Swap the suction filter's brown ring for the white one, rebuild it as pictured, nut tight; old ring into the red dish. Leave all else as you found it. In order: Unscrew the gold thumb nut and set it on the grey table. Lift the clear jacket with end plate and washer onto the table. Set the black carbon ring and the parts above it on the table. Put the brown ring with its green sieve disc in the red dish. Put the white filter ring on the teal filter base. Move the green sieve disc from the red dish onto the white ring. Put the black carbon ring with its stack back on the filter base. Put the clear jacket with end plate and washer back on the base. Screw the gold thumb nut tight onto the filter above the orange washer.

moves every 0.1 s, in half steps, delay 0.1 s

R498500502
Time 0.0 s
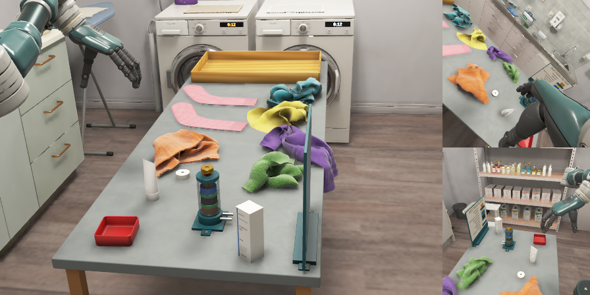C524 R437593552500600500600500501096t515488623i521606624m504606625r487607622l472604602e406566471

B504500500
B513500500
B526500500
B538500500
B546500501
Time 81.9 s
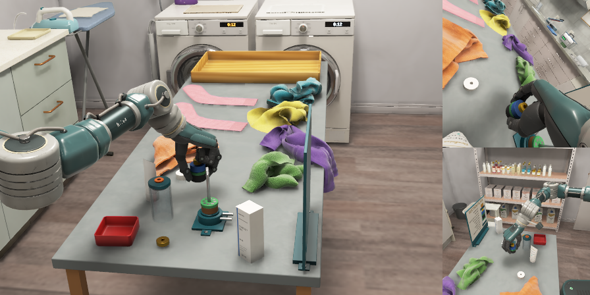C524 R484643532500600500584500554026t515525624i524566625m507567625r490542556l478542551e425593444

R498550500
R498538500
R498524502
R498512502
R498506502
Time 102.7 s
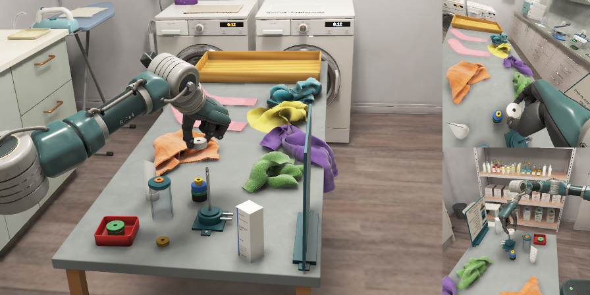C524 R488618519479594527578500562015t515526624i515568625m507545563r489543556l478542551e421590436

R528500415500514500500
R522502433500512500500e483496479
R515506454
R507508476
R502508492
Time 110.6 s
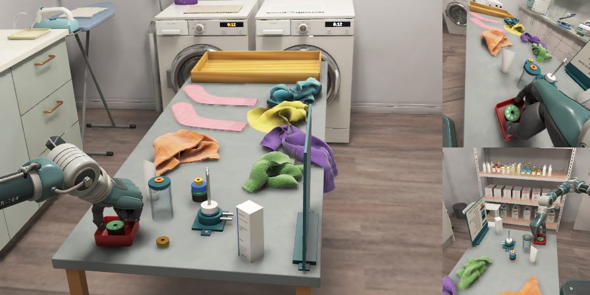C524 R443649497478594527577500564028t515517624i515577625m507544574r490540566l479539559e380595408

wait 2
R498500502
hold
Rt500503500i500497500
Rt500508500i500492500
Rt500512500i500488500
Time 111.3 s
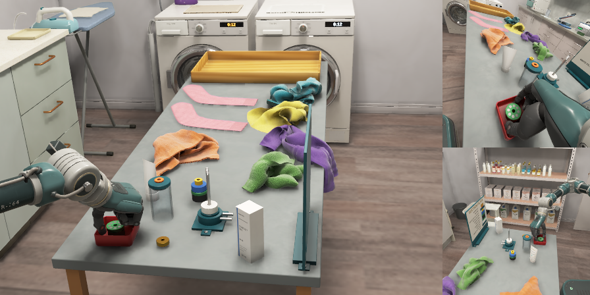C524 R443650497478594527577500564026t515518624i515575625m507544574r490540566l479539559e380595408

Rt500502500i500497500
Rt501504499i501495499m500500499r500500499
Rt501510497i501490497m500500497r500500497l500500498
Rt501514497i501487497l501500497
Rm500500497r500500497
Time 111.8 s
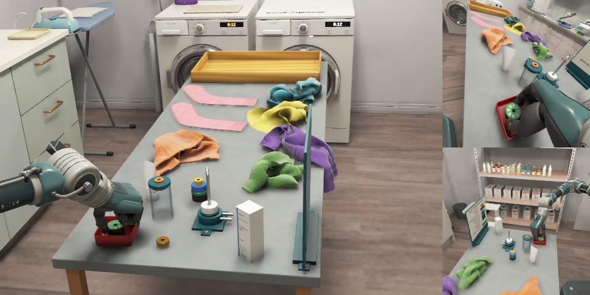C524 R443650497478594527577500564017t515524624i515569625m507544572r490540564l479539558e380595408

Rt501514497i502486497m500500497r500500497l501501497
Rm500500497
Rm500500497r500500497l500500498
R500496502m500500497l500500498
R498486502m500500497r500501497l500501498
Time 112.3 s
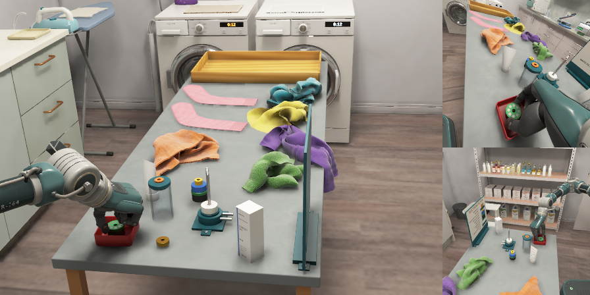C524 R443650497478594527577500564017t515525624i515569625m507544567r490540560l479540554e380595408

R498470502
R498446502m500500497r500501498l500501498
R500426502
R500406502
R500396502m500501499r499501499l500501500e506470500
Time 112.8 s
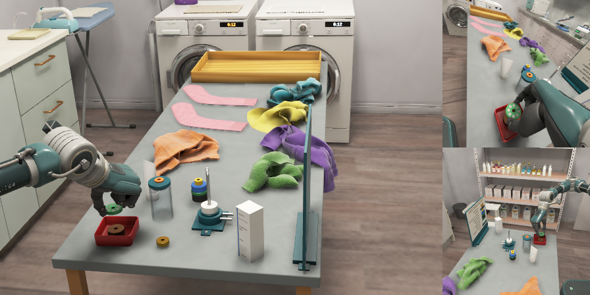C524 R443638497478594527577500564017t515525624i515569625m507544563r490541557l478541551e379593408

R510402504
R526418505
R552446507500502500500
R578468508500506500500
R596486509500508500500
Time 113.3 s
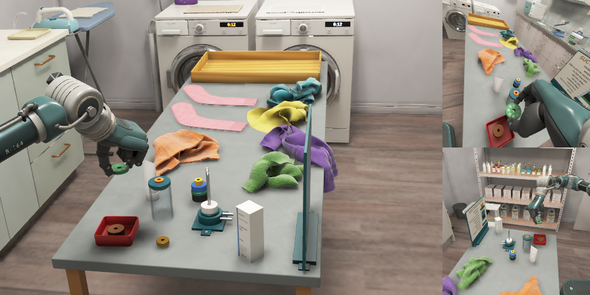C524 R451618497479594527578500563017t515525624i515569625m507545562r490542556l478542551e385588409

R606496509500508500500
R610500509498508500500e573500544
R610500509498510498500
R606498509500510498500
R596500509500508498500
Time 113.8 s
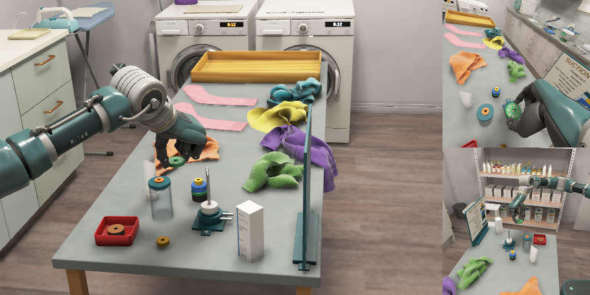C524 R479617499480594528582501557017t515525624i515569625m507545562r489542556l478542551e404589420

R576508506500506498500
R552516503
R528518501
R510514502
R500508502
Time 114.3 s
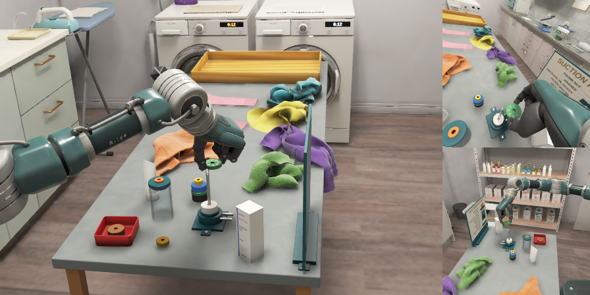C524 R495620500481594529584500554017t515525624i515569625m507545562r489542556l478542551e415591429

hold
hold
hold
R494500508
R490502516
R485504526
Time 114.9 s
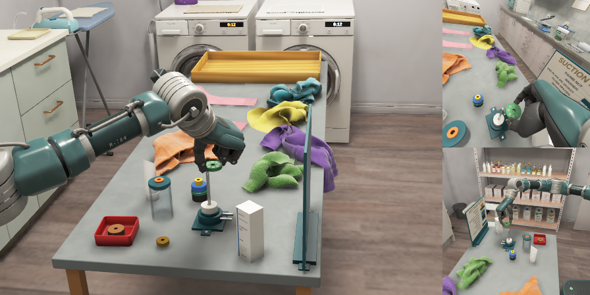C524 R494621501482594529584500554017t515525624i515569625m507545562r489542556l478542551e415591429

R483506530
R485510524
R490512514
R494510506
R498508504
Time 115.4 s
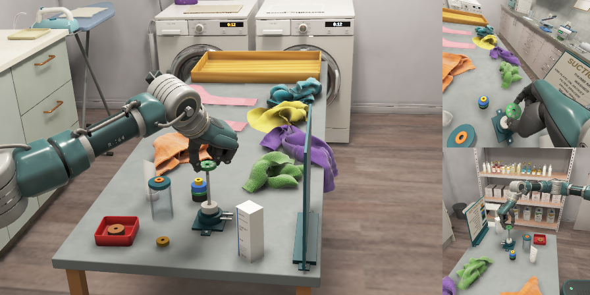C524 R491623506481594529584500554017t515525624i515569625m507545562r489542556l478542551e415592430

hold
R498500502
hold
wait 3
R498508502
R498520502
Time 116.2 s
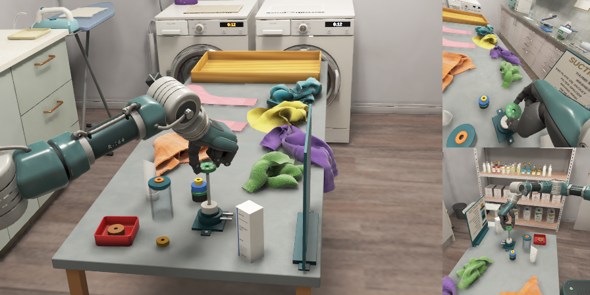C524 R491624506482594529584500554017t515525624i515569625m507545562r489542556l478542551e415593429

R498538502e496508498
R498550502
R498558500
R498562500
R498556502
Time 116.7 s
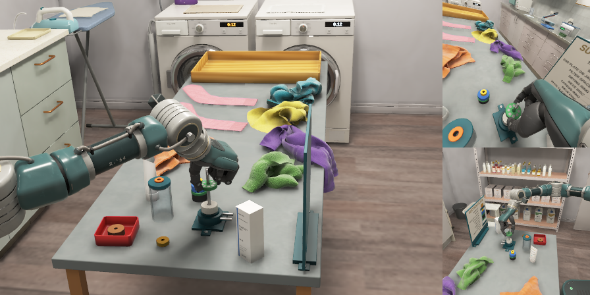C524 R491636506481594529584500554017t515525624i515569625m507545562r489542556l478542551e414596429

R498544502
R498526502
R498516502
hold
R498502502498502500500
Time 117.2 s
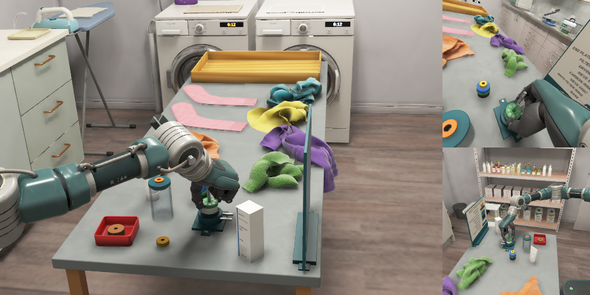C524 R491645506482594529584500554017t515525624i515568625m507545562r489542556l478542551e413601430

hold
hold
R498500502t502510498i501490498r500501500
R498498502t500503499i500497499
Rt500499500i500501500r500499500
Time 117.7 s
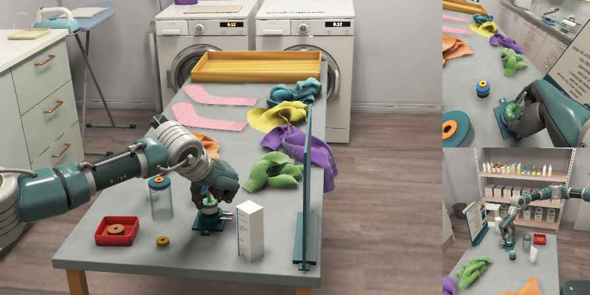C524 R491644506482594529584500553017t515524624i515569625m507545562r490543556l478542551e413601430

R498496502t500499500i500501500r500499500
Rt500499500i500502500
R498494502t500498500i500502500
Rt500495500i500505500m500499502r500500501l500499501
Rt500496500i500504500m500499506r500499504l500500503
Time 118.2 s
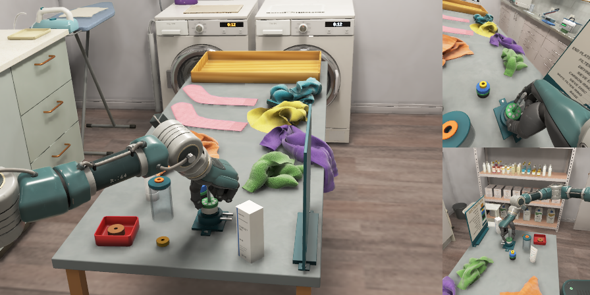C524 R491644506482594528584500554022t515522624i515572625m507545562r490542557l478542551e413600430

Rm500500507l500499504
Rm500500506r500499506
R500496500t500498500i500502500m499500506l501498504
R500486500t500492500i500508500r500500504
R498470502t500487500i500513500l501499503
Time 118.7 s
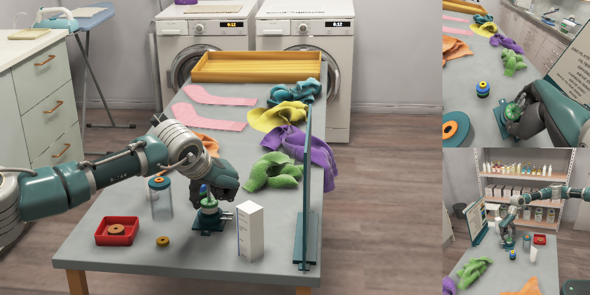C524 R491643506482594528584500554028t515517624i515577625m506544572r490540564l478540557e413600430

R498448504t500489500i500511500m500500501r500500502
R498428502
R498414502l500500501e508462500
R498412504e506462500
R496428510e508472504
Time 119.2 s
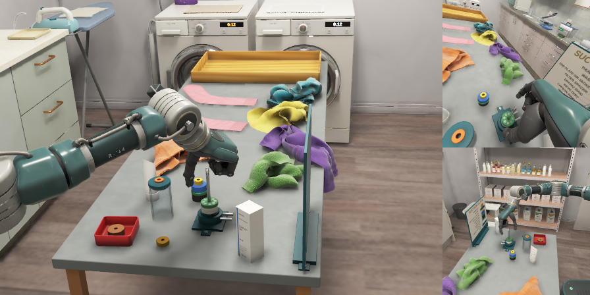C524 R491627506482594528584500554047t515505624i515589625m506544574r490540566l479539559e414595429

R493452520498500498500e508480506
R489486538492498494500
R482512556484498490500
R476532573474500485500
R474538583471500481500
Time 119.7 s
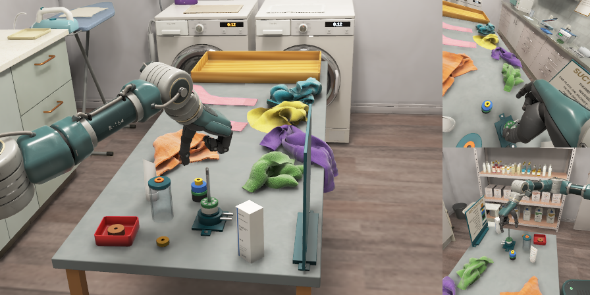C524 R489622514486597521584500554047t515505624i515589625m506544574r490540566l478539560e417589432

R474546585471500481500
R476552575472500483500
R482554554482500487500e523506535
R489548530
R496536510
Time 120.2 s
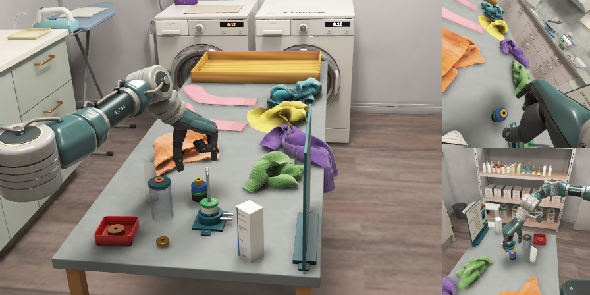C524 R484634531500600500584500554047t515505624i515589625m506544574r490540566l478539560e425589443

R498522504
hold
R498502502
R498500502
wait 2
Rt500498500i501503500m500500504
Rt500493501i504508501m499505523
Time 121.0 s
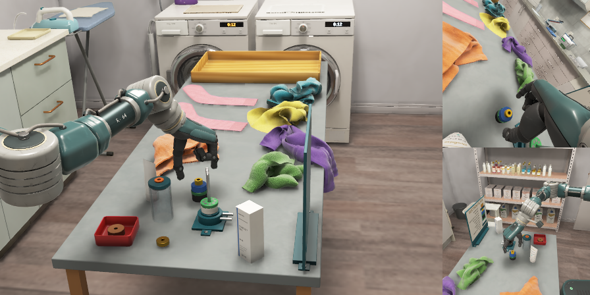C524 R484639532500600500584500554047t515505624i515589625m506544574r490540566l478539560e426591444

Rt501487500i506513500m499525543
Rt501487498i507512498m500549542
Rt500491498i502507498m501550526
Ri503504499m501535506
Rt500498500m501518500
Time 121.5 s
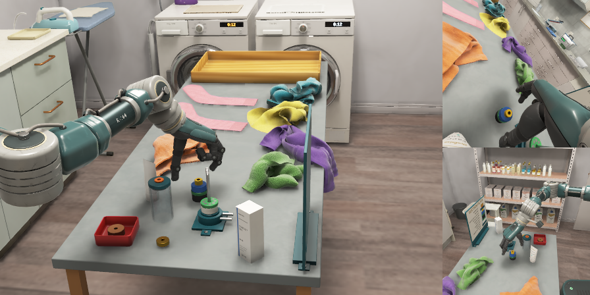C524 R484639532500600500584500554091t515490623i522605624m505588625r490540566l478539560e426591444

hold
Rt500505501i500498500m500498500
R498508502t500512501i500493501m500490500
R498520502t500512501i500489501m500487500
R498538500t500513500i500486501m500488500
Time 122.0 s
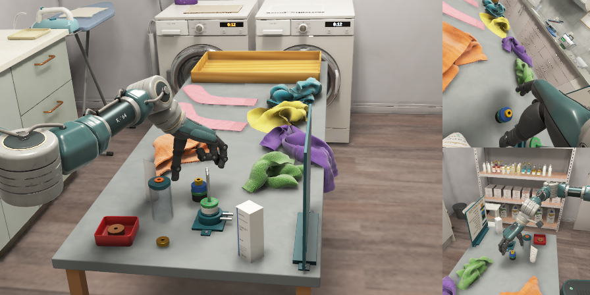C524 R484639532500600500584500554093t515494624i524603625m506600625r490540566l478539560e426592444

R500554500t500512500i500487500m500488500
R500556500t500512500i500488500m500488500
R498548502t500507500i500490500m500495500
R498532502t500504500i500495500m500496500
R498518502i500499500m500499500
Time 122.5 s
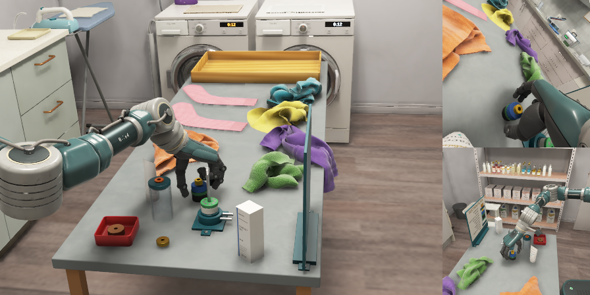C524 R484651532500600500584500554055t515512624i524582625m506582625r490540566l478539560e425598444

R500508500t500499500i500499500
Rt500501500i500498500m500499500
Rt500507500i500495500m500496500r500500498l500500499
R498498502t500501500i500499500m500499500r501500500l501500500
Ri500501500r500500501
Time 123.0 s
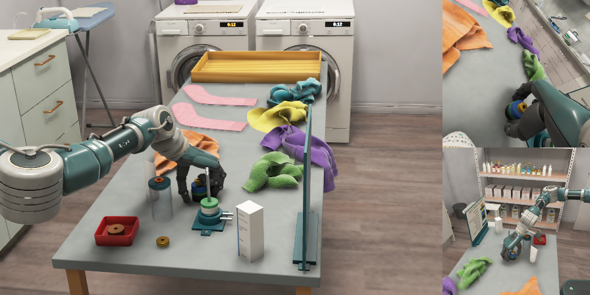C524 R484654532500600500584500554049t515515624i524578625m506579625r490540566l478539559e425600444

Rr500500501
Rt500504500i500495500m500496500
Rt500510500i500489500m500490500
Rt500512500i500488500m500488500
Rt500511500i500489500m500488500
Rt500508500i500494500m500495500
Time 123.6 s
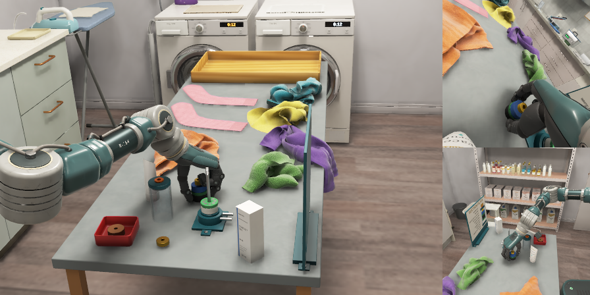C524 R484654532500600500584500554032t515523624i524569626m506570625r490540566l479539560e425599444

Rt500501499i500498499m500500499
Rt501508497i499496498m500497498r500500498l500500499
Rt502515495i498493497m500494497r500500497l500500497
Rt502517496i498492498m500493498r500500497
Ri499491498m500492498r500500497l501500497
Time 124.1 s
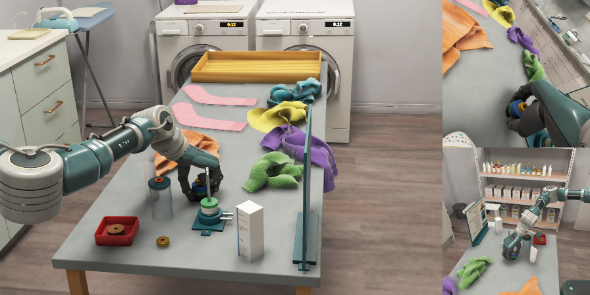C524 R484654532500600500584500554026t515526624i524566625m506567625r490540565l479539558e425599444

Rr500500497
Rr500500497l501500498
Rt501516496r500500497l500500498
R498496502
R498486502r500501497l500500498
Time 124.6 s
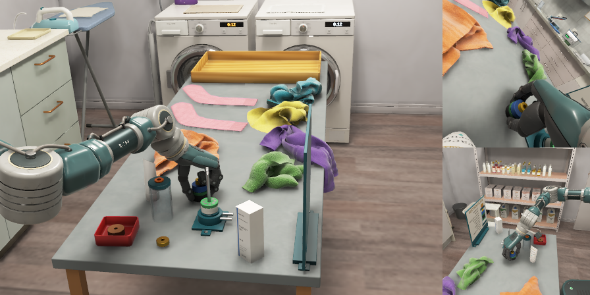C524 R484654532500600500584500554025t515526624i524566625m507567625r490540560l479539554e425599444

R498474502
R498458502e504474498
R498444502r499501499l500501499
R498428502
R498416502
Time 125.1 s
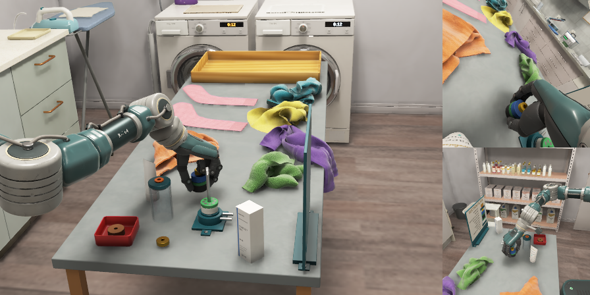C524 R484646532500600500584500554025t515526624i524565625m507567625r490541557l479540552e425595444

R500408502t502516496r500501499l500501499
R500408500
R502420492e500458496
R505436478
R511454460
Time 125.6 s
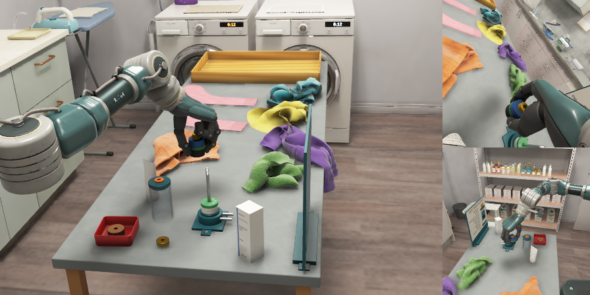C524 R484624531500600500584500554025t515526624i524566625m507567625r490542556l478541551e426585443

R516472446
R522486429
R524496419
R524498419
R522500429
